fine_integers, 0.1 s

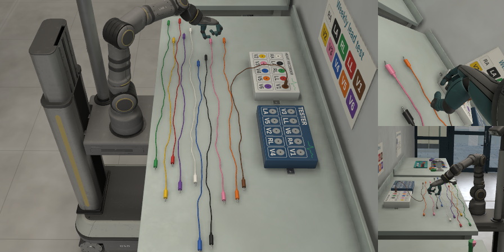R 410 290 947, 22 -7 -97, 96 20 20, 10, tips 14 23 90, 15 56 92, 5 36 62. Base. Camera 333 -1155 1917, -1 69 -72, 100 1 -1
41040,28995,94697,18618,22557,1312,987,1391,2346,9017,1452,5561,9159,525,3625,6194,0,0,0

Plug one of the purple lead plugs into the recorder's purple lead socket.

34952,33407,94357,21111,23999,3613,1055,1398,2285,9024,1409,5603,9140,525,3631,6211,11,9,2
